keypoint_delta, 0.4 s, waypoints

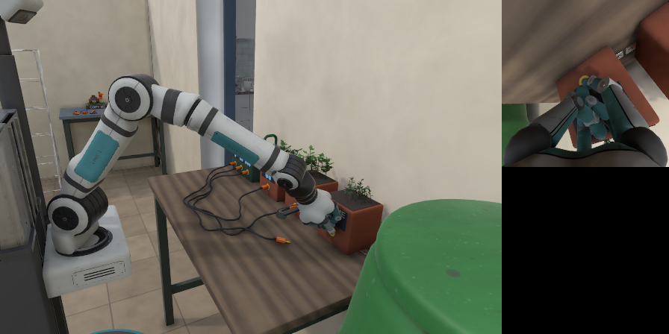R 240 479 823, 55 78 29, 69 -62 36, 24, tips 0 32 89, 8 -5 146, -8 -14 107, 3 -11 124, -3 -2 143. Base. Camera 1338, 1 34 94, 100 -2 0

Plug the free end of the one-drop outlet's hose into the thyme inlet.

R479508489494504497505495502t500496511i493503496m495497486r512493481l502501499 B500500500
